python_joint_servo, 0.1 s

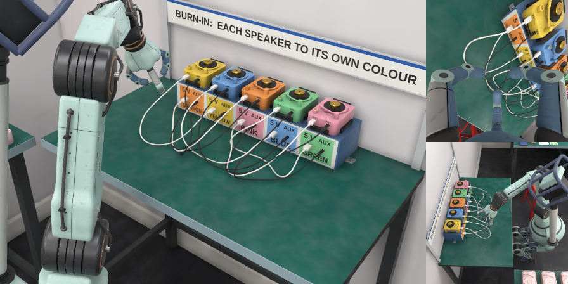R joints -37 -9 97 -28 61 105, 458 193 184, 46 -1 -89, 43 -87 23, 46, tips 0 -31 135, 27 16 135, -27 16 135. Torso joints 11. Base. Camera -481 -704 828, 67 50 -54, 60 -80 1
arm.servo_j([-0.646, -0.154, 1.684, -0.485, 1.056, 1.833])
arm.gripper.move(0.046)
arm.move_thumb(0.000, -0.031, 0.135)
arm.move_index(0.027, 0.016, 0.135)
arm.move_middle(-0.027, 0.016, 0.135)
torso.move(0.011)
base.move(0.000, 0.000, 0.000)

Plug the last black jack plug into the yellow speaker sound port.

arm.servo_j([-0.680, -0.189, 1.707, -0.469, 1.106, 1.838])
arm.gripper.move(0.060)
arm.move_thumb(0.000, -0.039, 0.140)
arm.move_index(0.034, 0.019, 0.140)
arm.move_middle(-0.034, 0.019, 0.140)
